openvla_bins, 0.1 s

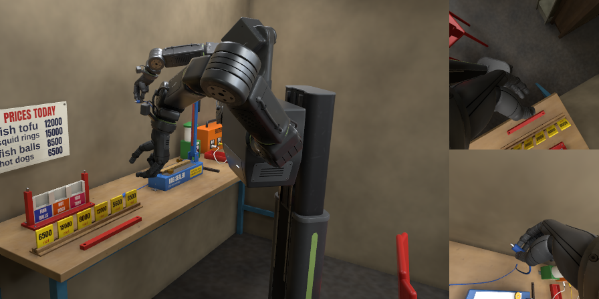R -357 -210 1733, -9 97 22, -65 -23 73, 7, tips 12 29 104, 20 49 105, 5 48 105, -9 36 47, -18 36 43. L -225 45 1055, -80 53 29, -52 -85 11, 26, tips 12 -20 105, 20 -59 105, 5 -58 105, -9 -34 56, -18 -33 50. Base. Camera 627, 4 -97 -26

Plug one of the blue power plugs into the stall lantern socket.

132 126 132 127 136 130 0 128 128 128 128 128 128 128 128 128 128 128 128 128 128 128 128 128 128 128 128 128 83 128 128 128 128 128 128 128 128 128 128 128 128 128 128 128 128 128 128
